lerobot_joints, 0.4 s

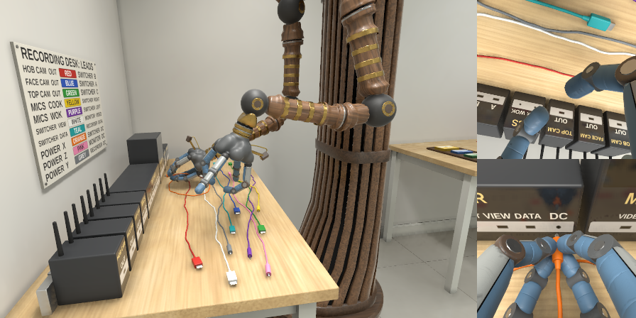R joints -37 -8 11 82 -62 -26 -152, 676 -88 58, 90 1 -43, -30 -71 -64, 8, tips 0 -13 180, 15 -1 180, 1 15 180, -13 0 179. L joints -22 -21 28 121 11 -76 -32, 501 328 130, 42 0 -91, -78 50 -37, 33, tips 0 26 163, 146 0 158, 0 -26 163, -144 0 159. Torso joints 599. Base. Camera 556 1164 436, -14 -96 -25, -99 15 -3
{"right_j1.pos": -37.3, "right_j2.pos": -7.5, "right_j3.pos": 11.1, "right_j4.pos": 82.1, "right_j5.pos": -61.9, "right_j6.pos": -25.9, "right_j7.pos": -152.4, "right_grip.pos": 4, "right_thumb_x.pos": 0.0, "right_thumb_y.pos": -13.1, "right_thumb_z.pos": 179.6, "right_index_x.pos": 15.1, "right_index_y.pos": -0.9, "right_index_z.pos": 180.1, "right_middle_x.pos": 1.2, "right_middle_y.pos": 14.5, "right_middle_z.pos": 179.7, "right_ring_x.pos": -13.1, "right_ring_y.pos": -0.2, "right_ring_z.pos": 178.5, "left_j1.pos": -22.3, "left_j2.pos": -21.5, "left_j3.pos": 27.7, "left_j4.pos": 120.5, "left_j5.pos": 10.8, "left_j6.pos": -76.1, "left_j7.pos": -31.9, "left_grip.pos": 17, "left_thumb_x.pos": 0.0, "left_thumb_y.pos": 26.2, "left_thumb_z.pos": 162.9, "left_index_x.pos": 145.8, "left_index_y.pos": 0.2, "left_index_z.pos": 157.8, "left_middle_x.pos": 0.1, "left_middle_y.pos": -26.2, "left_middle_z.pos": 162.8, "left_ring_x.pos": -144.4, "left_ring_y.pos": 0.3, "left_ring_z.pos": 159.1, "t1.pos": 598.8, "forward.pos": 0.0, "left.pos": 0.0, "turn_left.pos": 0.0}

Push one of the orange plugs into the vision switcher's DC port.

{"right_j1.pos": -36.5, "right_j2.pos": -4.7, "right_j3.pos": 10.9, "right_j4.pos": 76.6, "right_j5.pos": -73.5, "right_j6.pos": -25.8, "right_j7.pos": -141.4, "right_grip.pos": 0, "right_thumb_x.pos": 0.0, "right_thumb_y.pos": -0.7, "right_thumb_z.pos": 172.6, "right_index_x.pos": -2.8, "right_index_y.pos": -0.4, "right_index_z.pos": 169.8, "right_middle_x.pos": 0.3, "right_middle_y.pos": -3.0, "right_middle_z.pos": 170.0, "right_ring_x.pos": 1.0, "right_ring_y.pos": 0.0, "right_ring_z.pos": 170.1, "left_j1.pos": -22.3, "left_j2.pos": -21.5, "left_j3.pos": 27.7, "left_j4.pos": 120.5, "left_j5.pos": 10.8, "left_j6.pos": -76.1, "left_j7.pos": -31.9, "left_grip.pos": 17, "left_thumb_x.pos": 0.0, "left_thumb_y.pos": 26.9, "left_thumb_z.pos": 162.9, "left_index_x.pos": 145.3, "left_index_y.pos": 0.3, "left_index_z.pos": 158.6, "left_middle_x.pos": 0.1, "left_middle_y.pos": -25.9, "left_middle_z.pos": 162.7, "left_ring_x.pos": -146.2, "left_ring_y.pos": 0.3, "left_ring_z.pos": 157.8, "t1.pos": 598.8, "forward.pos": 0.0, "left.pos": 0.0, "turn_left.pos": 0.0}
